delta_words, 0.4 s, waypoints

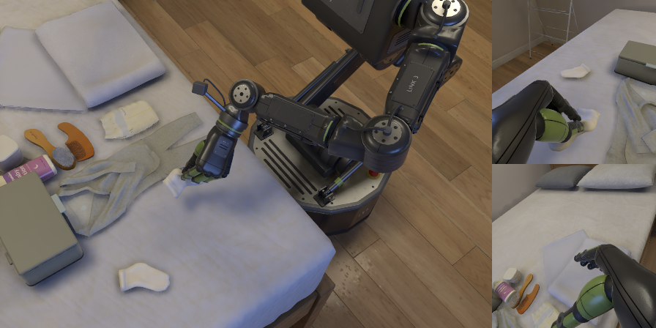R -183 717 992, -36 66 -67, -80 15 58, 96, tips 15 -12 123, 21 106 124, 4 106 125, -13 107 122, -28 104 102. L -67 925 605, -55 83 3, 5 -1 100, 0, tips 15 -40 125, 16 -53 126, 6 -45 63, -10 -43 56, -22 -42 51. Camera 1015, 6 82 57, 100 -7 0

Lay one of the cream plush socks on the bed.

R tipaway 0 L left 85 down 23 away 74 cw 22 tipleft 2t504461478i509540475m500500501r500500500l501501500
